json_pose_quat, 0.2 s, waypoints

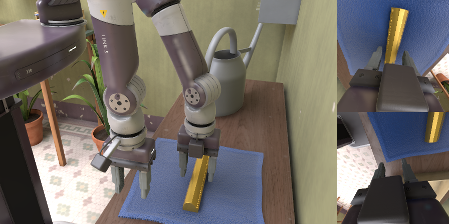R 384 -144 76, -1 0 -100, 100 -1 -1, 48. L 506 -18 40, 0 0 -100, -100 1 0, 58. Base. Camera 580 -577 518, -23 85 -48, 97 25 -1
{"right": {"position": [0.384, -0.144, 0.076], "rotation": [0.005, -0.709, -0.705, 0.002], "gripper": 0.048}, "left": {"position": [0.506, -0.018, 0.040], "rotation": [0.000, -0.705, 0.709, 0.000], "gripper": 0.058}, "base": [0.000, 0.000, 0.000]}

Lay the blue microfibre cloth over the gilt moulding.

{"right": {"position": [0.377, -0.127, 0.070], "rotation": [0.002, -0.709, -0.705, 0.005], "gripper": 0.045}, "left": {"position": [0.480, 0.005, 0.057], "rotation": [0.000, -0.705, 0.709, 0.001], "gripper": 0.052}}
